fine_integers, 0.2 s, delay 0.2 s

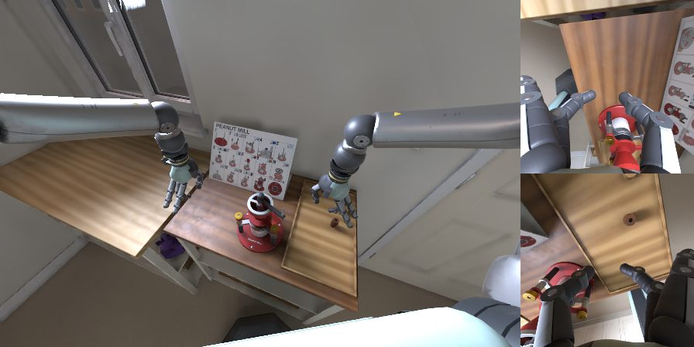R 464 -286 173, 1 2 -100, -76 -65 -2, 38, tips 0 -29 145, 23 99 132, 0 27 146, -23 101 131. L 582 187 185, 0 0 -100, 79 -62 0, 34, tips 0 27 145, 23 -101 131, 0 -25 147, -23 -101 130. Base. Camera 136 -11 698, 70 -9 -71, -13 -99 0
46389,-28635,17251,-28373,13061,-31,3772,0,-2852,14493,2303,9950,13193,0,2689,14650,-2303,10112,13057,58215,18704,18468,28234,13711,33,3393,0,2680,14473,2303,-10059,13101,0,-2483,14652,-2303,-10141,13032,0,0,0

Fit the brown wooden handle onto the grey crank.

45764,-35811,11957,-28403,13087,-75,4008,0,-2968,14493,2303,10325,12832,0,2760,14649,-2303,10329,12843,58230,18682,18483,28236,13713,30,3357,0,2669,14502,2303,-10303,12869,0,-2495,14646,-2303,-10305,12951,-7,-13,-4
